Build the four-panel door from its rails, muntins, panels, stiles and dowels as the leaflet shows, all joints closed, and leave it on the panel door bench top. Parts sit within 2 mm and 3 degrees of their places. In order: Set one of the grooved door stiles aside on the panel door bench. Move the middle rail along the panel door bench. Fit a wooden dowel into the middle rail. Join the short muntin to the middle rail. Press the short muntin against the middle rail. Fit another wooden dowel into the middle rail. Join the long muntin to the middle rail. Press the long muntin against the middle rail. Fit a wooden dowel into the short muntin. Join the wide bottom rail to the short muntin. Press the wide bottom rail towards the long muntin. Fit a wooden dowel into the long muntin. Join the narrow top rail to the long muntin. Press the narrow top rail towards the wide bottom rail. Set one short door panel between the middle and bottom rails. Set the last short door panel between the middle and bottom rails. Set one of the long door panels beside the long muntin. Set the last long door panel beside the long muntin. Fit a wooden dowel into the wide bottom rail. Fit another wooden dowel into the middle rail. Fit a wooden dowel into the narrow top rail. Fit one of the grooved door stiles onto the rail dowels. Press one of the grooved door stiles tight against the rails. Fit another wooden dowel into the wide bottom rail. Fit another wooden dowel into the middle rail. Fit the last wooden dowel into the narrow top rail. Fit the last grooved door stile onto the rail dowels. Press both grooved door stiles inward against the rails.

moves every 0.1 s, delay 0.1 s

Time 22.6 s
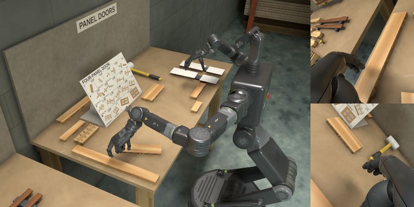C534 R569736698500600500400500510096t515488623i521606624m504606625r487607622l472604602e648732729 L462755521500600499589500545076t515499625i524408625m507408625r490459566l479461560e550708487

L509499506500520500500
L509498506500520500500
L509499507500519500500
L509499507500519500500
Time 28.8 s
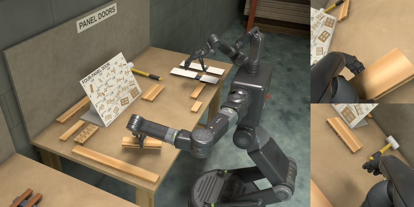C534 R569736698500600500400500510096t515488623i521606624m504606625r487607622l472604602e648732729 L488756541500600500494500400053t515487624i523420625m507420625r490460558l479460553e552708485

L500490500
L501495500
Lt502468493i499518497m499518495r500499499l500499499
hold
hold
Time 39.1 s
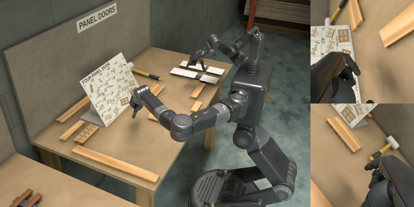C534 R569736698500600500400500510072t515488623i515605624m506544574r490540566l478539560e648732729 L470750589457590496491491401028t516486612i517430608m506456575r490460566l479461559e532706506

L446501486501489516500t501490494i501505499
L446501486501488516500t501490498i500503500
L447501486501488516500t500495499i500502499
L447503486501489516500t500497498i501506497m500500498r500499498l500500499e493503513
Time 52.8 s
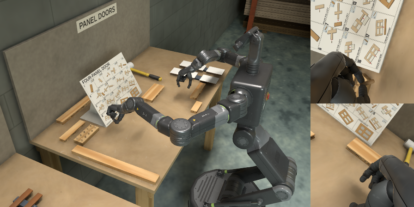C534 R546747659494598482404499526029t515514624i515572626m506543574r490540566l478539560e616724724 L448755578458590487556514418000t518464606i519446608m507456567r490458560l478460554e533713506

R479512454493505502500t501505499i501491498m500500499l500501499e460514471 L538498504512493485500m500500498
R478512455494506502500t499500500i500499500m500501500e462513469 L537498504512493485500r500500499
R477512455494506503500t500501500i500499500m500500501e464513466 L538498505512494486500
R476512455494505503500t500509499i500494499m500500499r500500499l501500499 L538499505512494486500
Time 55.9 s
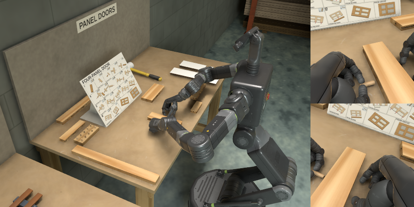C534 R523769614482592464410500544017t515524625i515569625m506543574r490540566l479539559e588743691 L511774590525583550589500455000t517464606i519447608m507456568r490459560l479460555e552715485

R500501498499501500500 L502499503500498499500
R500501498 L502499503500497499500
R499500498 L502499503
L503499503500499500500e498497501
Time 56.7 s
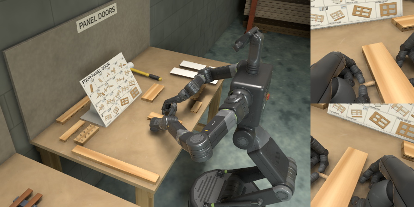C534 R523770613482591463410500544017t515524625i515569625m506543574r490540566l479539559e587744690 L512774592524582551591500458000t517465606i519447608m507456568r490459560l479460555e551715486

L503499503
L503499504
hold
L502499503
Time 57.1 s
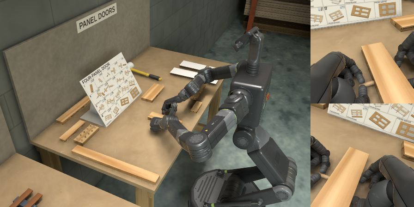C534 R523770613482591463410500544017t515524625i515569625m506543574r490540566l479539559e587744690 L512774593524582551591500458000t517465606i519447608m507456568r490459560l479460555e550716487

hold
hold
hold
L500499499t501497499
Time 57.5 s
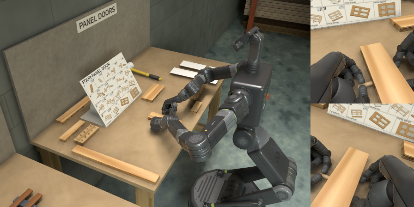C534 R523770613482591463410500544017t515524625i515569625m506543574r490540566l479539559e587744690 L512774594524582551591500458000t517465606i519447608m507456568r490459560l479460555e550716487

Rt501500499 L499499497
L498499495
L499499496
L500498498i500503498
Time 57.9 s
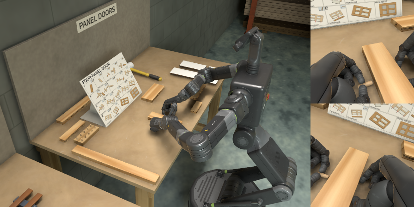C534 R523770612482591463410500544017t515524624i515569625m506543574r490540566l479539559e587744689 L512774592524582551591500458000t518464606i519447608m507456568r490459560l479460555e551715486

Rt500502500i500497500r500500499
Rt500504500i500495499m500500497r500500497l500500498
Rt500503500i500497499 Lm500500499
Rt500503500i500498500m500500497r500500497l500500497
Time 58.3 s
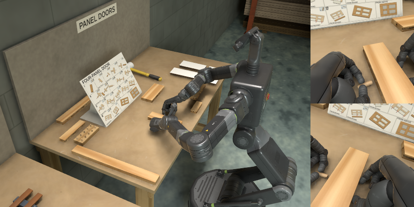C534 R523770612482591463410500544013t515527624i515566625m506543573r490540565l479539558e587744689 L512774592524582551591500458000t518464606i519447608m507456568r490459560l479460555e551715486

R501499501m500500497r500500497 L501499501l500500499
R502499502t500501500r500501498 L501499503499499501500r500499499
Rt500499500i500501500 L502500504m500500499l500499499
R502499503t500496500i500504500m500501503r500501503l500500503 L503500505499499502500t501496499
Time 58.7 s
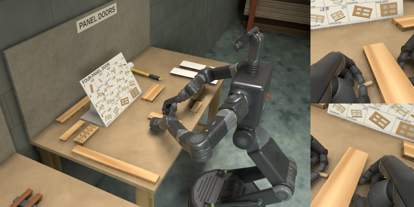C534 R523770613482591463410500544011t515528624i515565625m507543569r490541562l479539556e587744690 L511774592523583551591500459000t518465606i519447608m507456567r490458560l479460554e551715486

Rt500496501 L503499504499499501500i501504498
Rm500500502r500500502l500500502 L502499503r500500499
Rm500500502r500500502l500500501 L502499503
Rr500499501l500500501 L502499503m500500499
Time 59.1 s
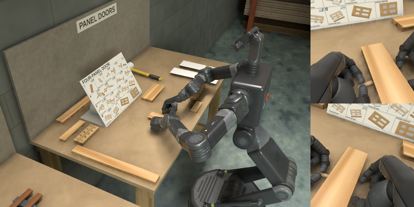C534 R523770613482591463410500544017t515524625i515569625m507544572r490541565l479539559e588744690 L512774594522583550591500460000t518464607i519447608m507456566r490458559l478459553e550716487

L503499503l500500499
Rm500500501r500499501 L503499503
L503499503t500496498r500500499
L503499504
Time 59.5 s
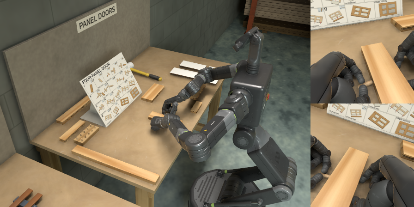C534 R523770613482591463410500545017t515524625i515569625m507544574r490540566l478539559e588744690 L512774594522584550592500460000t518464607i519447608m507456565r490458558l478459553e549716488

Lm500500499
Lt501496498
hold
Ri500500501
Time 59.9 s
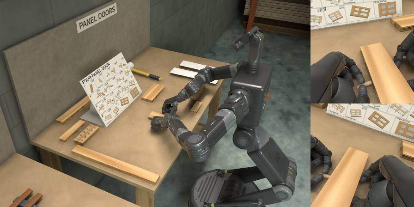C534 R523770613482591463410500545017t514524625i515569625m507544574r490540566l478539559e588744690 L513774595522584550592500460000t517464607i519446608m507456565r490458558l478459552e549717488

hold
hold
Rt502500499 L501498500
L500498498
L499499497
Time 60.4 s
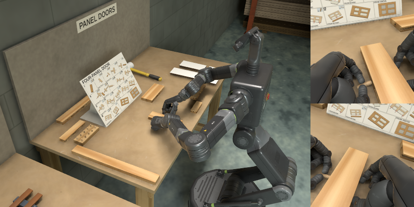C534 R523770613482591463410500544017t515524624i515569626m507544574r490540566l478539559e588744690 L513774595522583550591500460000t517464607i519447608m507456564r490458558l478459552e549717488

Ri500500499 L498499496
hold
hold
Rt500500501
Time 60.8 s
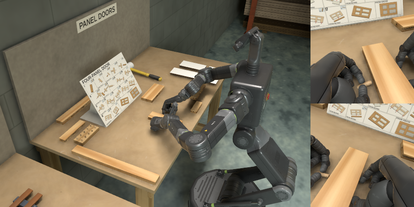C534 R523770613482591463410500544018t516524624i515569625m507544574r490540566l478539559e588744690 L512774593522583550591500460000t517464607i519447608m507456564r490458558l478459552e550716487

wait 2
R502499502 L502499501499501501500
R502499503 L502500502
R502499504 L503500504499502500500
L503500504500502500500
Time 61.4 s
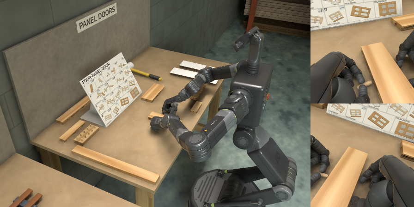C534 R523770614482591463410500544017t516524625i515569625m507544574r490540566l478539559e588744691 L512774594522584549591501459000t517464607i519447608m507456564r490458558l478459552e550716487

L502499503500502500500
L502499503
L502499503
L503499503
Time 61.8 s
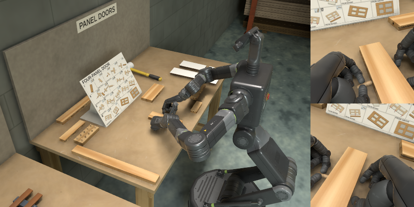C534 R523770614482591463410500544017t516524625i515569625m507544574r490540566l478539559e588744691 L513774595523584549590500457000t517464607i519447608m507456564r490458558l478459552e549716488

L503499503
L503499504
hold
L502499503
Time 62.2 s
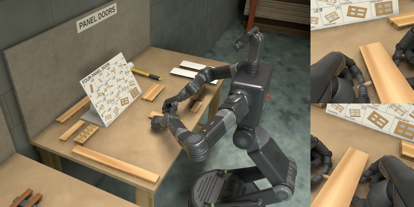C534 R523770614482591463410500544017t515524625i515569625m507544574r490540566l478539559e588744691 L513774596523584549590500457000t517464606i519446608m507456564r490458558l478459552e548717489

L502499503
hold
Ri500500501
hold
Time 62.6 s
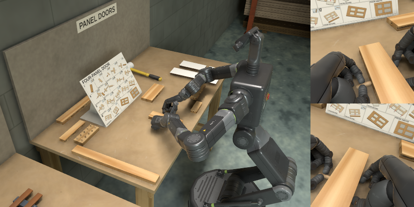C534 R523770615482591464410500545017t515524625i515569626m507544574r490540566l478539559e588744691 L513774596523584549590500457000t517464606i519446608m507456564r490458558l478459552e548717489

hold
L501499500
L500499498
L499499496
Rt501500499 L499499496
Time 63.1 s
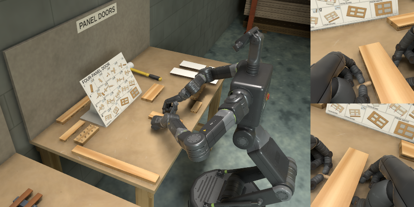C534 R523770614482591463410500544017t515524625i515569626m507544574r490540566l478539559e588744691 L513774595523584549590500456000t518464606i519447608m507456564r490458558l478459552e549717488

Ri500500499
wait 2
Rt500500501
L501499500
R502499501
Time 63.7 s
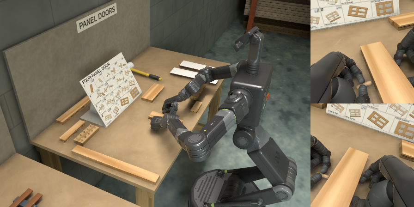C534 R523770614482591463410500544017t515524624i515569625m507544574r490540566l478539559e588744691 L513774595523584549590500457000t518464606i519447608m507456564r490458558l478459552e549717488

R503499503 L502498501501500500500
L502497502501501499500
R502499503 L503496503501501499500
L502497503
